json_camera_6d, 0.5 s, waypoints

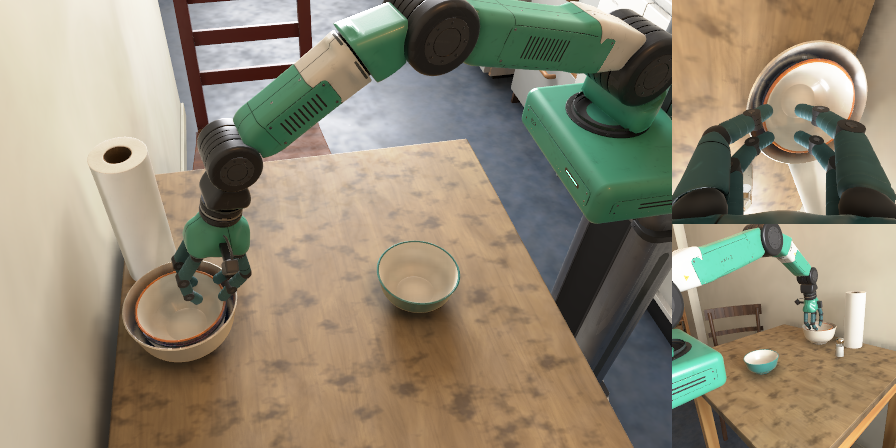R -199 97 938, -24 74 62, -90 7 -44, 24, tips 19 -19 147, 18 20 146, -18 20 147, -18 -20 147. Camera 841, 0 -70 -72
{"arm": {"position": [-0.199, 0.097, 0.938], "rotation": [0.368, 0.665, -0.650, -0.897, 0.071, -0.435], "gripper": 0.024, "thumb": [0.019, -0.019, 0.147], "index": [0.018, 0.020, 0.146], "middle": [-0.018, 0.020, 0.147], "ring": [-0.018, -0.020, 0.147]}}

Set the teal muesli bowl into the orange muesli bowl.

{"arm": {"position": [0.000, 0.056, 0.920], "rotation": [0.468, 0.632, -0.618, -0.781, -0.032, -0.624], "gripper": 0.022, "thumb": [0.018, -0.019, 0.146], "index": [0.018, 0.019, 0.147], "middle": [-0.018, 0.020, 0.147], "ring": [-0.018, -0.020, 0.147]}}
